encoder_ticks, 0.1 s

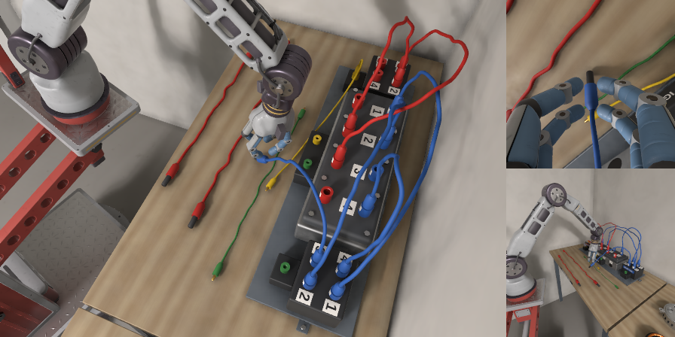R joints 71 33 100 0 56 -40, 472 -498 78, -5 15 -99, 86 -50 -12, 15, tips 18 -15 147, 18 16 146, -18 15 146, -18 -15 146. Torso joints 361. Base. Camera 30 -827 852, 41 34 -85, 64 -77 1
2853,2425,3189,2046,2680,1592,15,18,-15,147,18,16,146,-18,15,146,-18,-15,146,361,0,0,2048

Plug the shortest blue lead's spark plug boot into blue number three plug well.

2861,2446,3171,2053,2694,1557,16,18,-16,147,18,16,146,-18,16,146,-18,-16,146,361,0,0,2048
